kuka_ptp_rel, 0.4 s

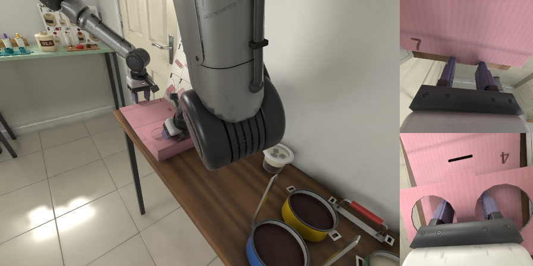R joints 13 11 -70 71 43 -38 -42, 282 73 22, 1 57 -82, 100 -3 0, 56. L joints 10 49 -62 92 32 -60 -42, 289 345 45, 0 10 -99, -100 3 0, 43. Torso joints 642. Base. Camera -22 -398 441, 55 59 -59, 77 -63 8

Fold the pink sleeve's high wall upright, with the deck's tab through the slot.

R: PTP_REL {A1 0.00, A2 0.07, A3 0.01, A4 0.08, A5 -0.01, A6 -0.03, A7 0.02}
L: PTP_REL {A1 2.55, A2 0.97, A3 -0.13, A4 17.26, A5 -4.73, A6 -21.78, A7 8.87}
L: GRIP(30.2)
